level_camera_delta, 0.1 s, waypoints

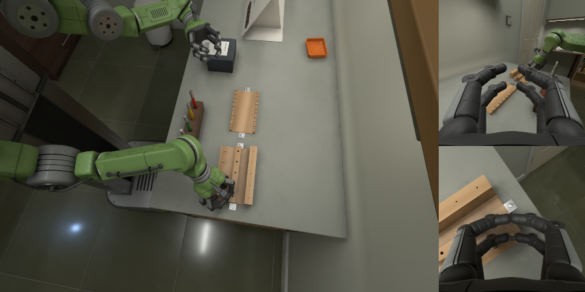R -20 690 89, 36 88 -32, -66 0 -75, 0, tips 18 -8 131, 18 6 131, -18 12 130, -18 -12 130. L -52 527 550, 44 0 -90, -90 0 -44, 18, tips 18 17 147, 18 -17 147, -18 -17 147, -18 17 146. Base. Camera 716, -4 93 37, 100 5 0

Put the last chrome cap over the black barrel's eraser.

R500490500500500500500t500502499i500497498m500497498r500503498 L500501501500500500499t500500500i500500500m500501500r500501501 B500500500
